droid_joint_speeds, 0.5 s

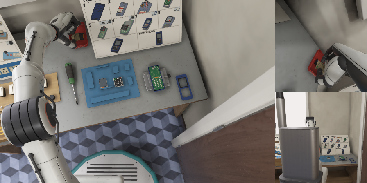R joints -17 45 81 -59 34 28, 803 131 42, 4 -41 -91, 98 21 -5, 16, tips 24 40 155, 25 90 157, 9 64 89, -14 60 80, -31 59 73. Torso joints 468. Camera 230 -174 1054, 29 1 -96, 0 -100 -1

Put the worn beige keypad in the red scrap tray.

[0.00, 0.04, 0.00, -0.05, -0.03, 0.07, 0.99, 0.000, 0.000, 0.000, 0.000, 0.000, 0.000, 0.000, 0.000, 0.000, 0.000, 0.000, 0.000, 0.000, 0.000, 0.000, 0.000]
